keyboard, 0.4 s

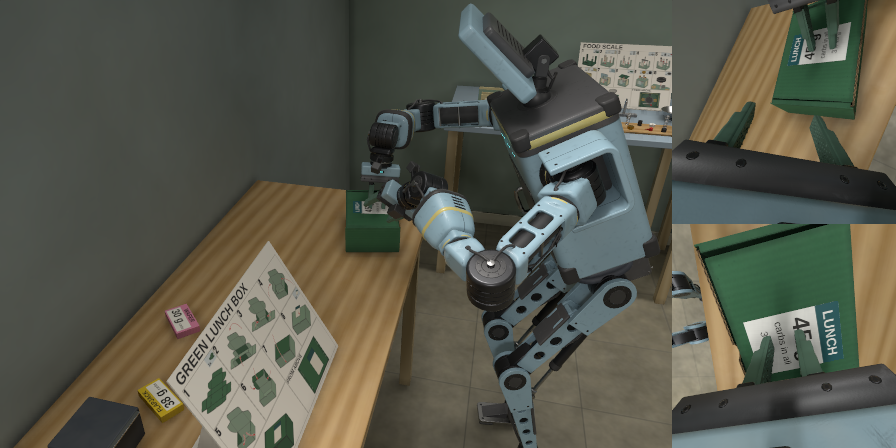R 110 808 1520, -9 98 -17, -100 -8 3, 28. L 106 741 1359, -51 61 60, 78 63 1, 70. Base. Camera 904, -1 50 87, 100 2 0

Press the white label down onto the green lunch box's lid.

L> a26 r15 s37 q1 l7
